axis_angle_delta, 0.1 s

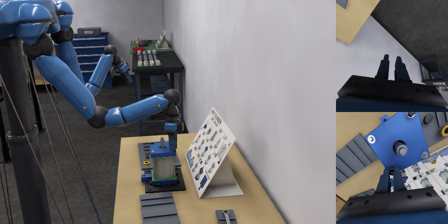R 594 -213 190, -1 0 -100, 29 96 0, 13. L 383 469 331, 39 33 -86, -64 77 0, 19. Base. Camera 504 -1656 843, 5 95 -32, 100 -6 -3

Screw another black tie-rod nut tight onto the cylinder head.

right position: 0.0 0.0 0.1; rotation: -0.01 -0.01 -1.00 27.0; gripper: 0.9
left position: 0.0 0.0 0.0
base: 0.0 0.0 0.0
